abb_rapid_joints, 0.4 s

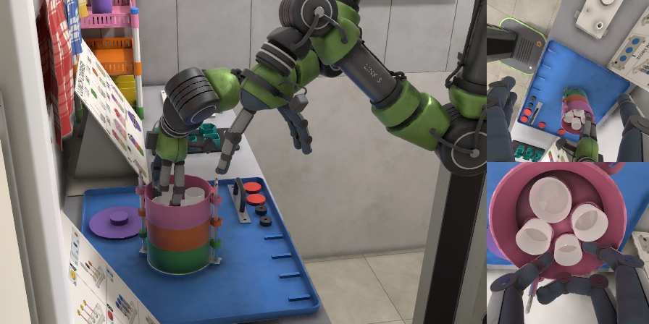R joints -34 29 65 -39 -98 -67, 600 47 152, 19 9 -98, -21 98 5, 15, tips 0 -28 145, 12 28 147, -12 -22 98. L joints -9 -2 136 -20 -97 -158, 441 200 306, 0 0 -100, 93 37 0, 126, tips 0 79 143, 12 -78 144, -12 -79 144. Torso joints 755. Base. Camera 660 1103 761, -18 -87 -45, -98 19 2
T_ROB_R: MoveAbsJ [-34.4,28.9,65.2,-38.7,-98.2,-67.4], vmax, fine, tool0;
T_ROB_R: g_MoveTo 14.6;
T_ROB_R: Set_thumb [0.0,-28.5,145.2];
T_ROB_R: Set_index [11.5,28.5,147.4];
T_ROB_R: Set_middle [-11.5,-22.1,97.7];
T_ROB_L: MoveAbsJ [-9.4,-2.4,136.0,-19.6,-97.4,-157.7], vmax, fine, tool0;
T_ROB_L: g_MoveTo 126.1;
T_ROB_L: Set_thumb [0.0,79.3,143.2];
T_ROB_L: Set_index [11.5,-78.1,144.1];
T_ROB_L: Set_middle [-11.5,-78.8,144.4];
Set_torso [755.5];
Set_base [0.0,0.0,0.0];

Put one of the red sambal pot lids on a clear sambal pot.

T_ROB_R: MoveAbsJ [-34.1,27.5,72.2,-39.3,-101.1,-72.8], vmax, fine, tool0;
T_ROB_R: g_MoveTo 14.8;
T_ROB_R: Set_thumb [0.0,-28.3,145.2];
T_ROB_R: Set_index [11.5,29.6,146.0];
T_ROB_R: Set_middle [-11.5,-22.2,98.0];
T_ROB_L: Set_thumb [0.0,79.6,143.1];
T_ROB_L: Set_index [11.5,-79.0,144.2];
T_ROB_L: Set_middle [-11.5,-79.0,144.2];
